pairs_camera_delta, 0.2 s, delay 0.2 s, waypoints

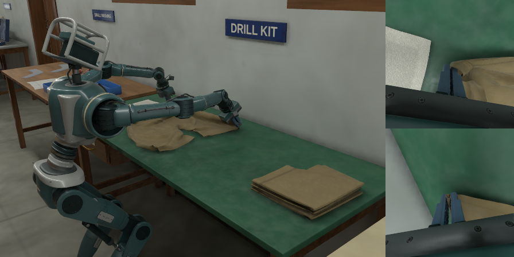R 232 -22 1989, 49 63 61, -65 72 -22, 7. L -129 -139 2290, 29 79 53, 66 24 -71, 2. Base. Camera 1519, -4 -94 -35

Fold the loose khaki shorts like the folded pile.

R: position x=+0 y=+4 z=+2 rotation rx=-0.4 ry=+0.1 rz=-0.2 grip=-2 | L: position x=+2 y=+6 z=+3 rotation rx=+0.2 ry=+0.1 rz=+0.6 grip=+1 | base forward=+0 left=+0 turn_left=+0.0
